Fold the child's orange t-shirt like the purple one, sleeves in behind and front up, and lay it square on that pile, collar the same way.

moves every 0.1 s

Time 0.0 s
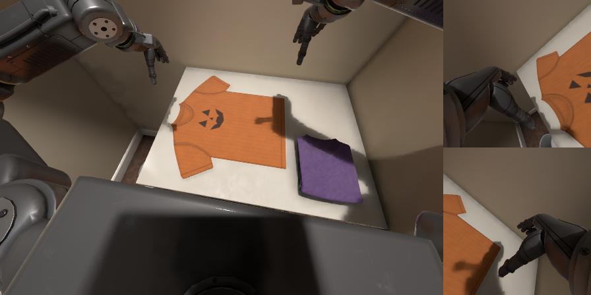C563 R550556351500600500517500599081t513490603i518589604m503590605r489590602l476588586e604523279 L452571351500600500483500401080t513510603i518411604m503410605r489410602l476412586e385545289

R500499499 L500499499
R501499499 L501499499
R502499499 L503499499 B499502500
R505500499 L505499499 B499504500
R506500499 L506499500 B498505500
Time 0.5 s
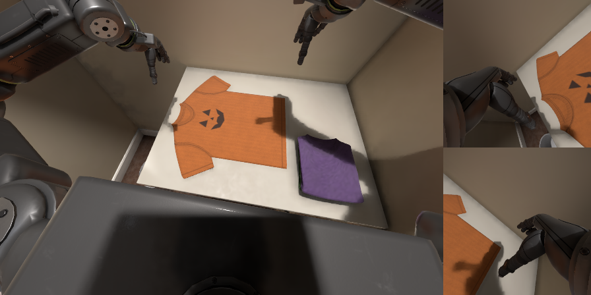C563 R550556351500600500517500599081t513490603i518589604m503590605r489590602l476588586e604523279 L453571351500600500483500401080t513510603i518411604m503410605r489410602l476412586e385545290

R508500500 L508500500e506496507 B498507500
R511499500 L511500501e506493508 B497508500
R513499501 L513499501 B497510500
R515499501 L514499501 B496511500
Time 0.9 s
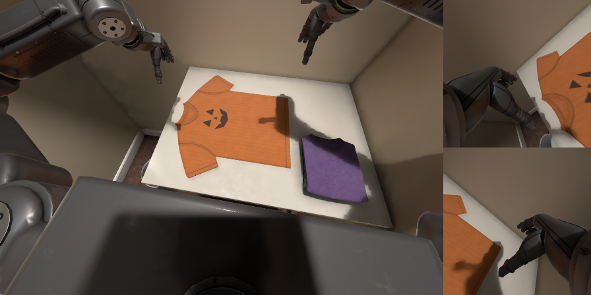C563 R554556351500600500517500599081t513490603i518589604m503590605r489590602l476588586e607524278 L457571351500600500483500401080t513510603i518411604m503410605r489410602l476412586e387543292

R516500501 L516499501e510494512 B496513500
R517499502 L517500501e511495513 B495513500
R519499502 L519499502e513492514 B495514500
R520499502 L520499502e513492514 B495515500
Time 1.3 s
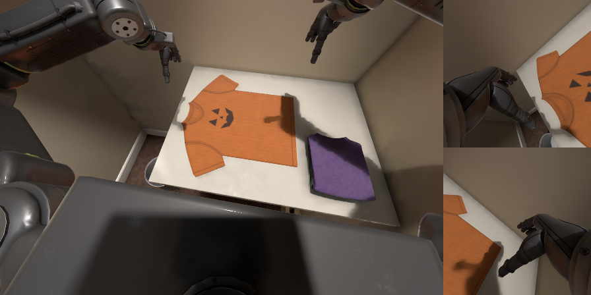C563 R560556352500600500517500599081t513490603i518589604m503590605r489590602l476588586e609525276 L463571352500600500483500401080t513510603i518411604m503410605r489410602l476412586e391541296

R521500501 L521499502e515493515 B495516500
R521499502 L521499502e516492515 B495516500
R521499502 L521499502e517492515 B495516500
R522499502 L521499502e516493514 B495515499
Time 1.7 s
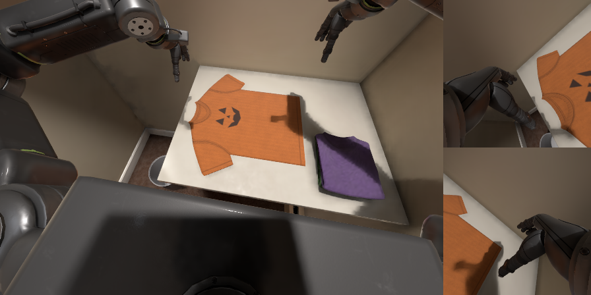C563 R567556353500600500517500599081t513490603i518589604m503590605r489590602l476588586e612526273 L469571353500600499483499401080t513510603i518411604m503410605r489410602l476412586e396539301

R521499502 L521499502e517494514 B495515499
R521499502 L521499502e516495513 B495515500
R520500502 L520500501e515496512 B495514500
R517500502 L518499501e515495511 B495513500
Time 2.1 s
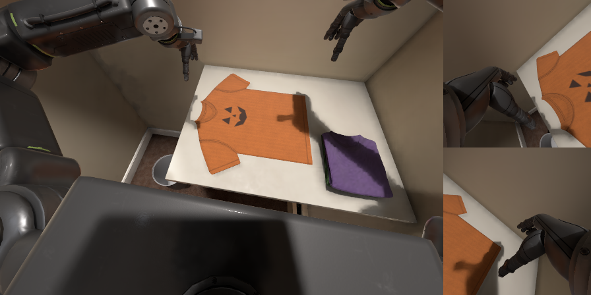C563 R573556354500600500517500599081t513490603i518589604m503590605r489590602l476588586e614527271 L476571354500600500483500401080t513510603i518411604m503410605r489410602l476412586e401537305

R517500501 L517499501e514495510 B496512500
R516499501 L516499501e513495509 B497511500
R514499501 L514500501 B497510500
R512500501 L512500501 B497508500
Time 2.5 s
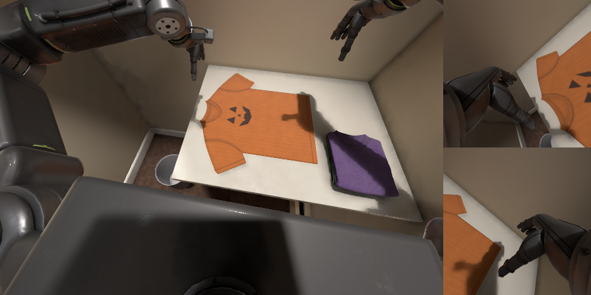C563 R578556355500600500517500599081t513490603i518589604m503590605r489590602l476588586e615528269 L481572355500600500483500401080t513510603i518411604m503410605r489410602l476412586e405535308

R509499500 L509499500 B498507500
R508499499 L508499500 B498505500
B499503500
R503500499
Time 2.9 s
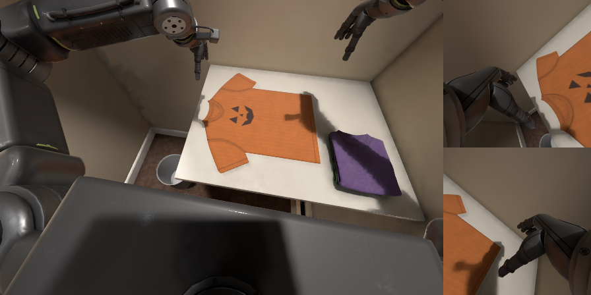C563 R581556355500600500517500599081t513490603i518589604m503590605r489590602l476588586e615528268 L483572356500600500483500401080t513510603i518411604m503410605r489410602l476412586e407535310

L502499499
hold
hold
hold
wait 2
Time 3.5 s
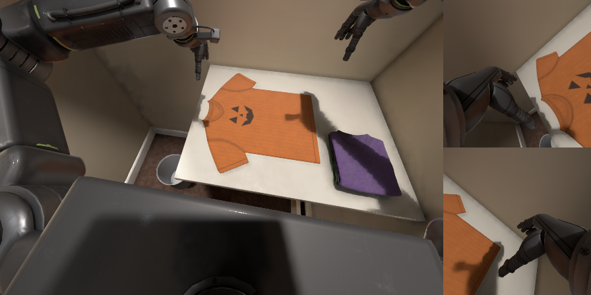C563 R581556355500600500517500599081t513490603i518589604m503590605r489590602l476588586e615529268 L484571355500600500483500401080t513510603i518411604m503410605r489410602l476412586e407535310

R500500499e500499501 L500500499e501497500
Re500497501 Le500495500
Re501494501 Le500493501
Re501492501 L499500499e500492501
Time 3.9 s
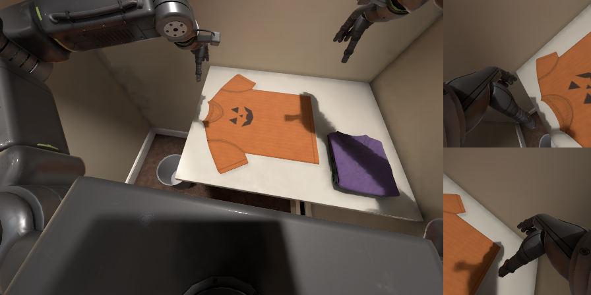C563 R581559355500600500517500599081t513490603i518589604m503590605r489590602l476588586e615530268 L484574355500600500483500401080t513510603i518411604m503410605r489410602l476412586e407536310

R499500499e502490501 Le500491501
Re502488500 L499501499e500490501
Re502487500 Le500488501
Re502486500 Le500488501
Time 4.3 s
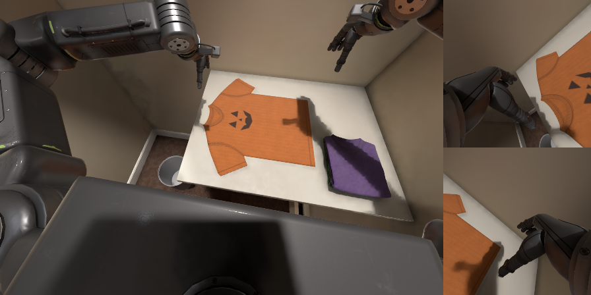C563 R581564355500600500517500599081t513490603i518589604m503590605r489590602l476588586e616532267 L484579355500600500483500401080t513510603i518411604m503410605r489410602l476412586e406538310

Re502485500 Le500487501
Re502485501 Le500487502
Re502483501 Le501486502
Re501482501 Le501485502
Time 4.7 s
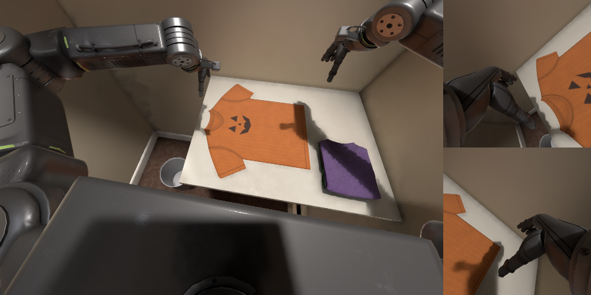C563 R581574355500600500517500599081t513490603i518589604m503590605r489590602l476588586e617536267 L484589355500600500483500401080t513510603i518411604m503410605r489410602l476412586e406543310

Re501483501 Le501485501
Re501484501 Le502486501
Re500483502 Le502485501
Re500484502 Le502486501
